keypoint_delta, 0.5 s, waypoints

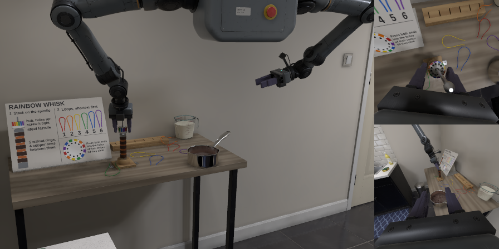R 336 255 1667, -93 29 -22, -25 -7 97, 43. L -270 445 1545, -2 92 40, 100 0 6, 48. Base. Camera 617, 0 26 96, 100 -2 0

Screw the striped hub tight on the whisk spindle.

R500500500 L542501522399500512454499411 B500500500
